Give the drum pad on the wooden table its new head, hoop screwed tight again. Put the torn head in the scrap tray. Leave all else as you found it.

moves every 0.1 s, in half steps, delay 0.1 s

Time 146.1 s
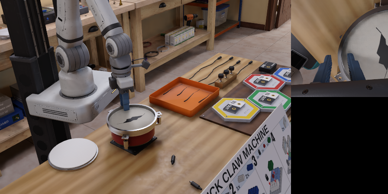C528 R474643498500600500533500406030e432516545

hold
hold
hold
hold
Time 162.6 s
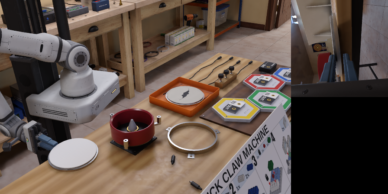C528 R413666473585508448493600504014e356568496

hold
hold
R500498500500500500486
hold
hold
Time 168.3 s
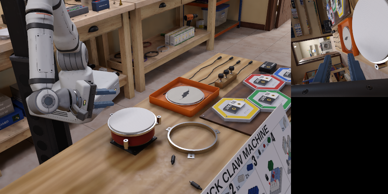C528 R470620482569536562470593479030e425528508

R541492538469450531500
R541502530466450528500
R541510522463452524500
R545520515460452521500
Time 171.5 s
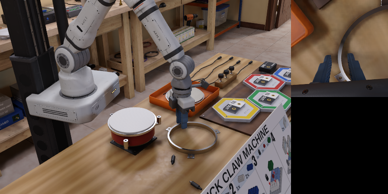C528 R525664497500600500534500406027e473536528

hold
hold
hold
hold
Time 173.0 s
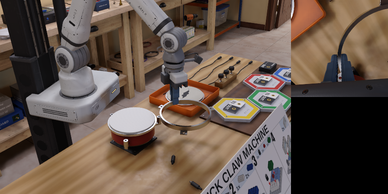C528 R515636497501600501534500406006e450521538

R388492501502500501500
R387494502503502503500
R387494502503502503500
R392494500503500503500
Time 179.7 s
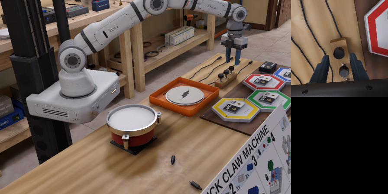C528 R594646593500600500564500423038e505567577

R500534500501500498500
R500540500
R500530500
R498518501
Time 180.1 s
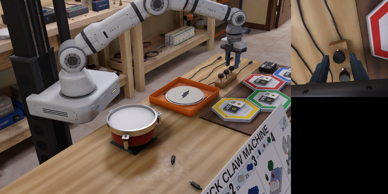C528 R594652593501600500564500423038e506568577

hold
hold
R500498500
R500500500500500500462
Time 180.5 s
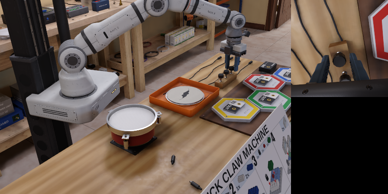C528 R594654594501600500564500423038e506568577

hold
hold
hold
hold
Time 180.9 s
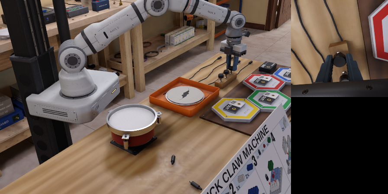C528 R594654594501600500564500423023e506568577

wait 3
R500472500
R499442498500502500500
R488414487500508500500
R476406471500514500500
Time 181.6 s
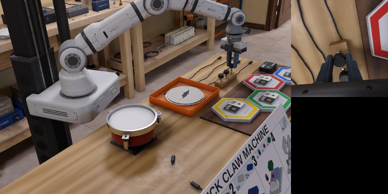C528 R594646593501600500563500422023e504564576

R464402458500518500500
R455408448501520502500
R442438433501520502500
R432468419498520501500
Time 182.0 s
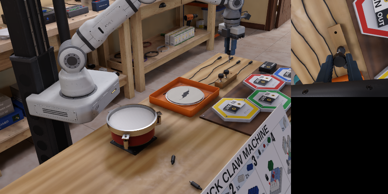C528 R586627584501600500553500415023e494548570

R424488411498520501500
R424496411501520502500
R424500411501520502500
R424500411500520500500
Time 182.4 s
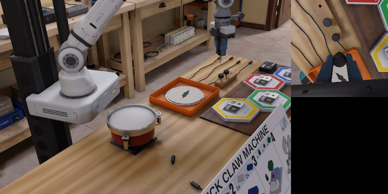C528 R571625566501600501540500408023e481536561

R424498411498520501500
R424498409498520501500
R424500411501518502500
R424500411501518502500
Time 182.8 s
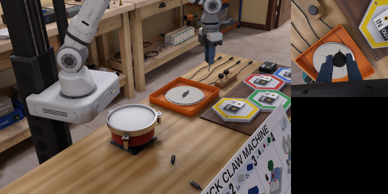C528 R555625548501600500526500404023e469527554

R424500411500520500500
R426500410498520501500
R424498411498520501500
R424500411499518502500
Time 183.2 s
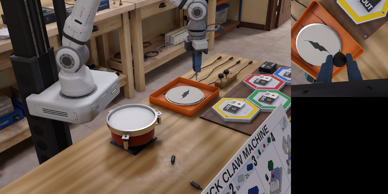C528 R540625529501600500513500401023e458522549

R424500411501518502500
R426500410500520500500
R426500410500520500500
R424498411498520501500
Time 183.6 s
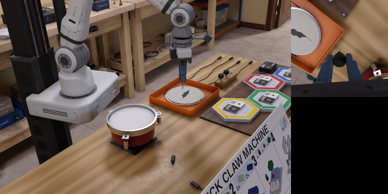C528 R524625511501600501499501400023e450520544

R424500411498518501500
R426504412498518501500
R438516426499518502500
R453528442501516502500
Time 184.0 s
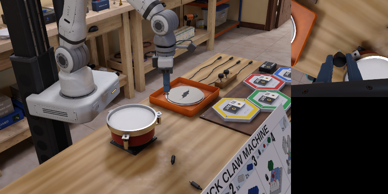C528 R509626493501600500486500401023e444519540

R473522468
R491508488498504501500
hold
hold
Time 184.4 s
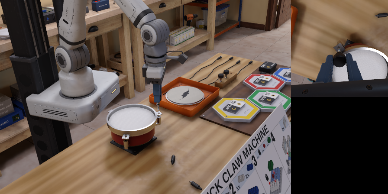C528 R504629487500600500480500402023e444520537

R500500500
hold
R500506500
R500514500501500498500
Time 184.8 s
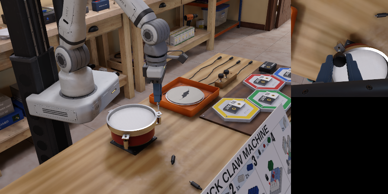C528 R504630487500600500480500402023e445520537

R499522502
R499522502
R501518502
hold
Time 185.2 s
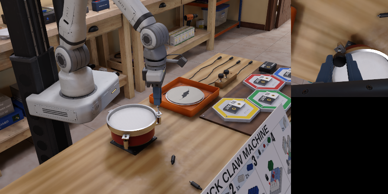C528 R504634487501600500480501402023e446520536

R500502500
hold
hold
R499506498
R499514498
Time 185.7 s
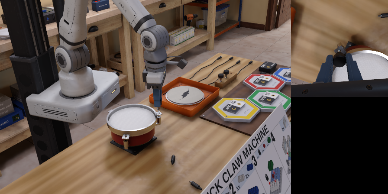C528 R504635487501600500480500402023e446521536

R499520498
R500518500
hold
R500504500
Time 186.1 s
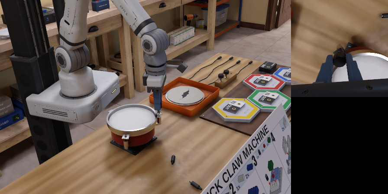C528 R504638487501600500480500402024e448521534

hold
hold
R500504500500542500500
R500504500500584500500
R500504500500606500500
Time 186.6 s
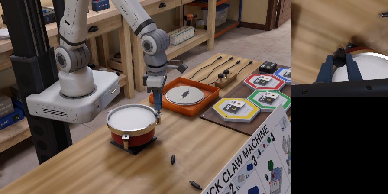C528 R504638487501600500462500408023e448521534

R500504500502608499500
R500504500502610499500
R500504500502610499500
R500504500502608499500
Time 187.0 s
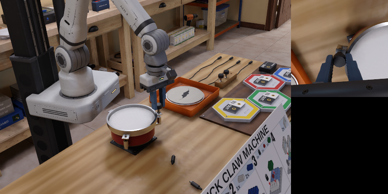C528 R504638487501600499409501459023e448521535

R500504500502608499500
R498504501502610499500
R498504501502610499500
R498504501502608499500
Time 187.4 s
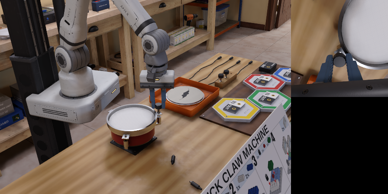C528 R504638487501600499406501533023e448521535

R498504501502608499500
R498504501502610499500
R498504501502610499500
R498504501502610499500
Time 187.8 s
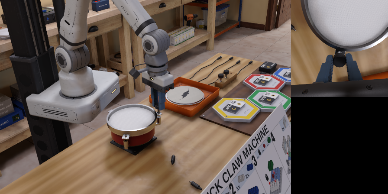C528 R504638487501600500455501589023e448521534

R498504501502610499500
R498504501502608499500
R498504501502602499510
R498504501502566499509
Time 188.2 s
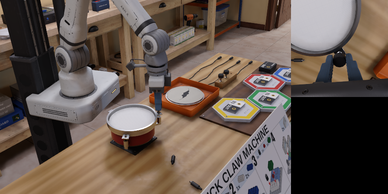C528 R504638487501600500529500596023e448521534

R498502501502528499500
R500498500500506500500
R500498500500494500500
R500500500500452500500
